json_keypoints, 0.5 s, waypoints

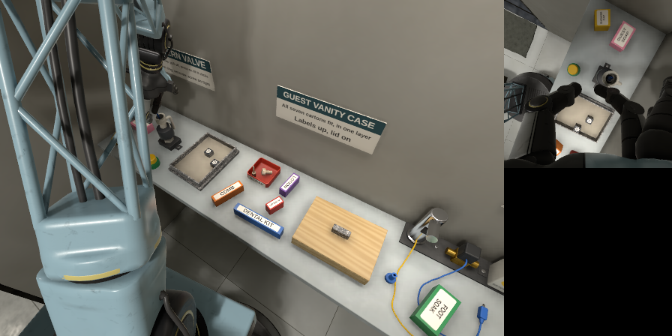R 570 432 207, -8 33 -94, 98 22 -1, 22, tips 0 -24 176, 30 125 156, 0 22 178, -30 124 157. Camera 102 -169 745, 55 29 -78, 41 -91 -5
{"arm": {"points": [580.5, 392.6, 320.2, 550.0, 427.5, 207.5, 591.0, 436.7, 207.1], "thumb": [0.0, -23.8, 176.1], "index": [30.3, 125.2, 156.3], "middle": [0.0, 21.5, 177.6], "ring": [-30.3, 124.5, 156.8]}}

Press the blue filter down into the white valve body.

{"arm": {"points": [554.8, 376.4, 307.3, 558.4, 444.2, 206.1, 598.2, 430.4, 207.1], "thumb": [0.0, -23.7, 176.2], "index": [30.3, 125.3, 156.2], "middle": [0.0, 21.6, 177.6], "ring": [-30.3, 124.6, 157.5]}}
